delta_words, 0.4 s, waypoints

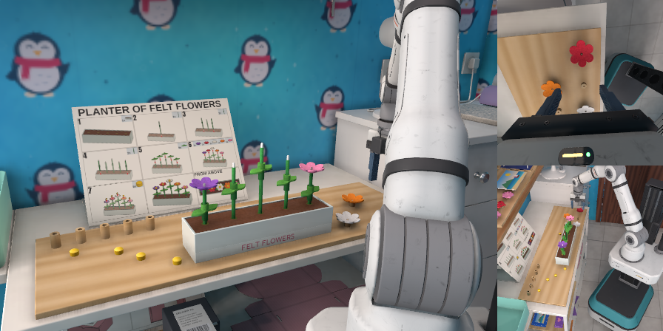R 340 348 953, -1 100 0, 44 0 -90, 74. Base. Camera 454, 0 31 95, 100 -1 0

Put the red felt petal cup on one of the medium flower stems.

R right 59 down 38 away 21 tipaway 0 B500500500
